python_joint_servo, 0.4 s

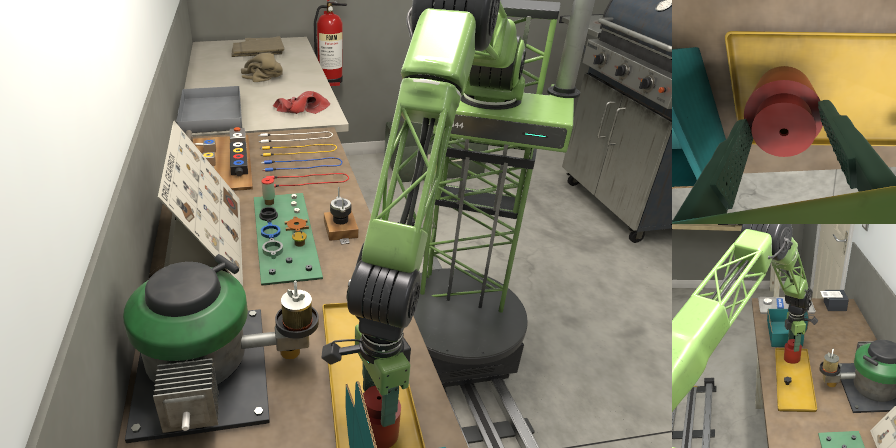R joints 2 64 78 0 37 47, 1018 -32 78, 0 0 -100, -76 -65 0, 65. Torso joints 816. Base. Camera 1629 121 842, -79 -29 -54, -35 94 0
arm.servo_j([0.034, 1.117, 1.369, 0.006, 0.653, 0.821])
arm.gripper.move(0.065)
torso.move(0.816)
base.move(0.000, 0.000, 0.000)

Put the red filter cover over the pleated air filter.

arm.servo_j([0.034, 1.114, 1.373, 0.006, 0.651, 0.820])
arm.gripper.move(0.046)
